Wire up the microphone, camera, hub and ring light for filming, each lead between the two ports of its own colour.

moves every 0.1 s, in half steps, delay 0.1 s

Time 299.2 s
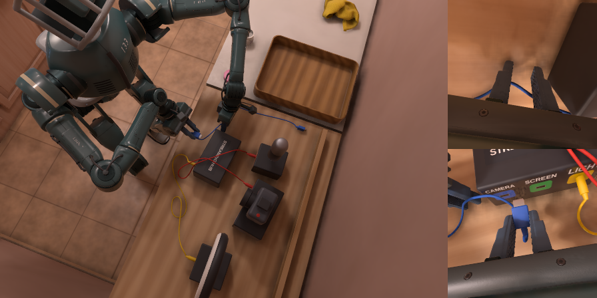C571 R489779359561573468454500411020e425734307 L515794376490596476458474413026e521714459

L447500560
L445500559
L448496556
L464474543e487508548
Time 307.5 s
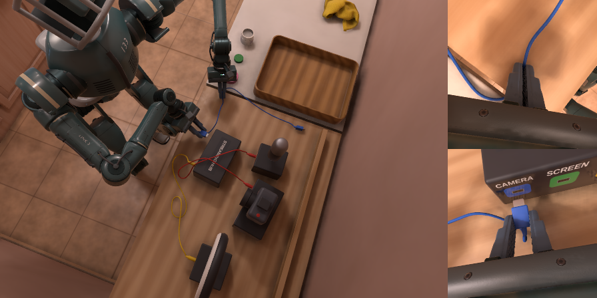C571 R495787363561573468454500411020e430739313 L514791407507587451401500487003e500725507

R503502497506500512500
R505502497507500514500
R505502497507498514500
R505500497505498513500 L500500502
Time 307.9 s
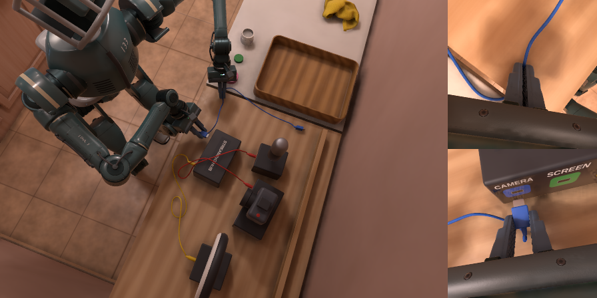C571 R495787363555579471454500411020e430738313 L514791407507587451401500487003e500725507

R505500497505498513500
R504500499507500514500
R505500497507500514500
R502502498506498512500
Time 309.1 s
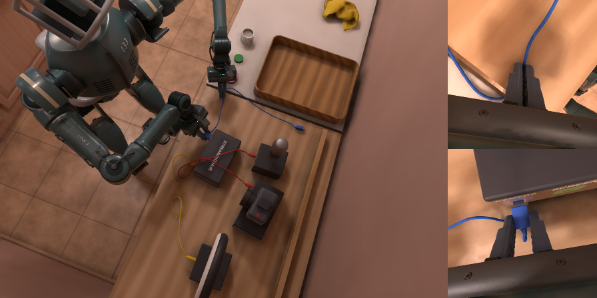C571 R498787361542588478456499410020e430737313 L513791407507587450401500487003e500725507

hold
hold
L496510499500500500513
L492516498
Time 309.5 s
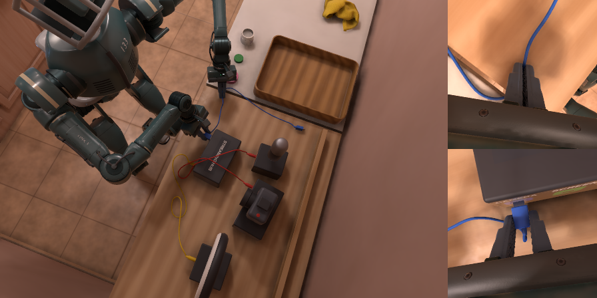C571 R499787361541589478456498410020e430737313 L513792407507587450401500487009e500725507

L494512499
hold
L500502500
hold
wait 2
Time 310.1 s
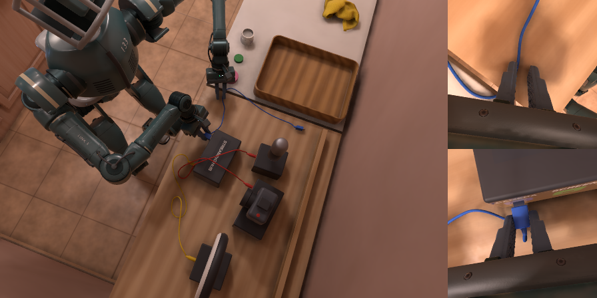C571 R499787361541589478456498410020e430737313 L512793407507587450401500487016e500726506

hold
hold
L504502499
hold
L502502500
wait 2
L501476504
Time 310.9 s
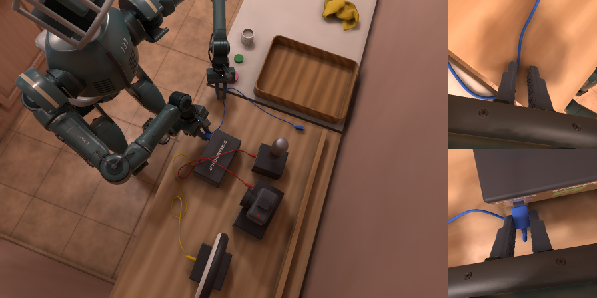C571 R499787361541589478456499410020e430737313 L512793407507587450401500487016e500726506

L501448504
L503426495501494506500
L506424483501488513500
L512438464502482519500
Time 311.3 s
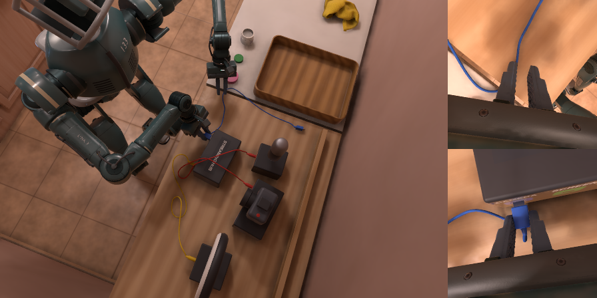C571 R499787361541589478456498410020e430737313 L513780406505587451402496483016e499724507

L516460446503476523500
L516470438502474527500
L516472440502474527500e541468438
Re500498500 L518472440502472527500e535470438
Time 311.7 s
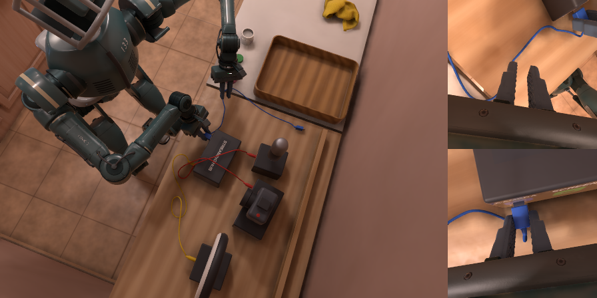C571 R499787361541588478456498410020e430737313 L516773396498588452407480468016e507721498

L518470438502472527500
L514474438502474527500
L514478438502474525500
L511486435502474525500
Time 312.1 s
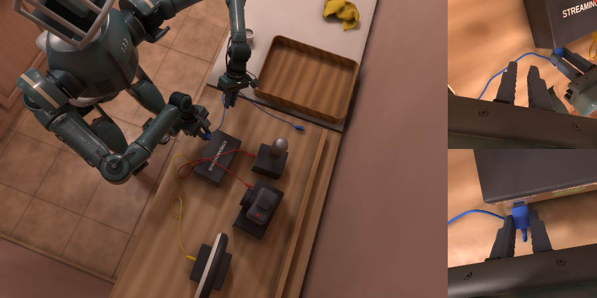C571 R499787361541588478456499410020e431737313 L520766381489587453423462448016e516715482

L508494430502476525500
L504500427501476523500
L500506426501476523500
L498510426501478521500
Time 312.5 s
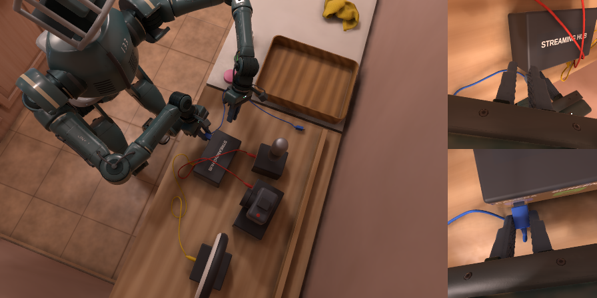C571 R499787361541588478456499410020e431737313 L521766366482585451442451435016e520714467

L499512424501478521500
L501512424501478521500e506500430
L499514432501480521500
L500526455501486515500
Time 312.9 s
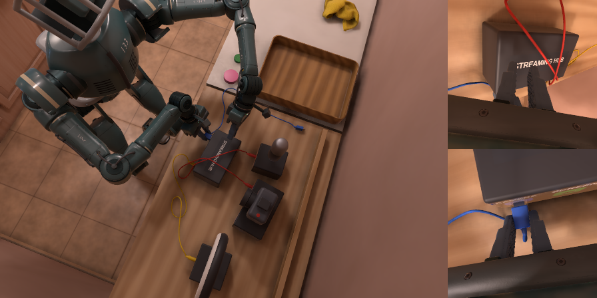C571 R499787361541588478456499410020e431737313 L521768350476583449461444427016e522714452

L501538480
L501538494
L500530498498498500500
R500500500500500500500 L500500500500500500500
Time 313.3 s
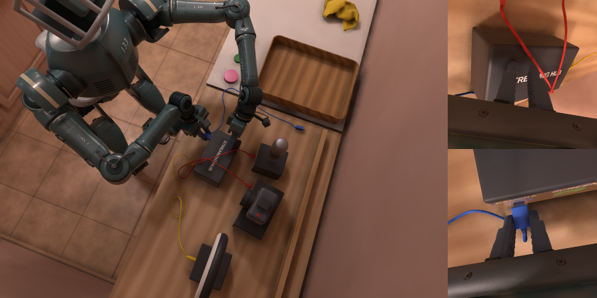C571 R499787361541588478456499410020e431737313 L521774348475582449465443426016e522717449

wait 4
L500502500
R502500498 L500506500
R505500497 L500512500
R512500494 L500512500500498500500
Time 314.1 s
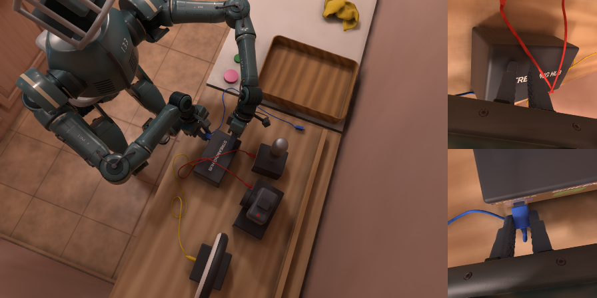C571 R499787361541589478456499410020e431737313 L521774348475582448465443426016e522717449

R519500490498500498500
R523500489 L498512502
R525500487 L496512501
R524500487
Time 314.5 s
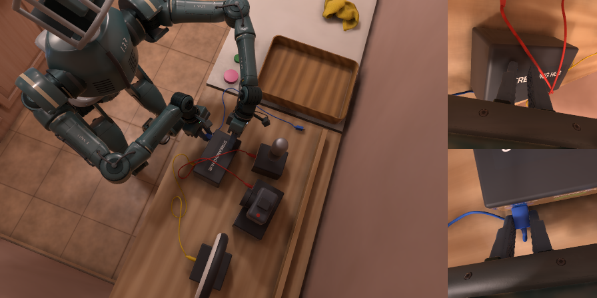C571 R500787360541589478456498410020e431736314 L521774348476582448465442426015e522717450

R524500485 L494512501
hold
hold
hold
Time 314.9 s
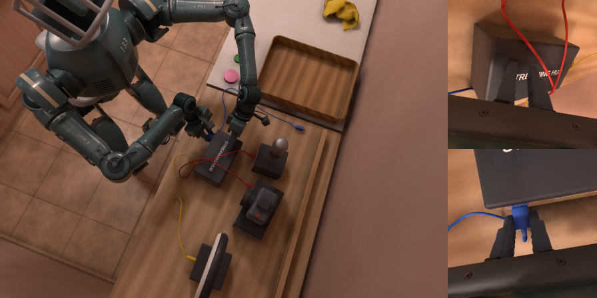C571 R502787360540589479455498410020e431737314 L521774348477582448465443426016e522717450

R516500491497502495500
R514500493497506495500
R509502496 L496512499
R505502497 L498512500
